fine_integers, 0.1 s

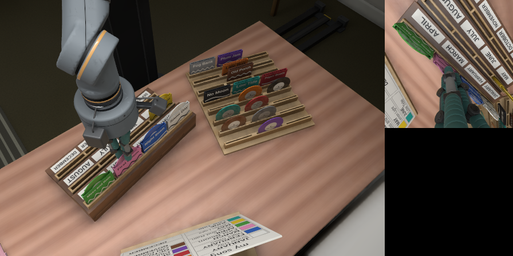R 560 -318 128, 0 1 -100, -98 -18 0, 6. Base. Camera 922 -416 764, -43 33 -84, 61 79 0
55980,-31842,12767,-24120,20066,79,644,0,0,0

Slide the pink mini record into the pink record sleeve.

55985,-31844,12668,-24126,20066,94,2561,0,-1,-1
